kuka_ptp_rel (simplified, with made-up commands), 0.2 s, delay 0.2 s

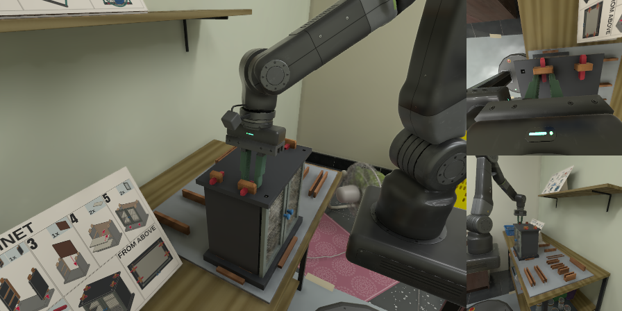R joints -43 19 102 8 54 128, 375 235 287, 0 15 -99, 100 0 0, 20. Torso joints 539. Base. Camera 146 674 614, 46 -75 -48, -85 -52 -2

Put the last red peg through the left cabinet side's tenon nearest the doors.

PTP_REL {A1 0.17, A2 -1.24, A3 -0.85, A4 -0.18, A5 2.09, A6 0.16}
GRIP(20.5)
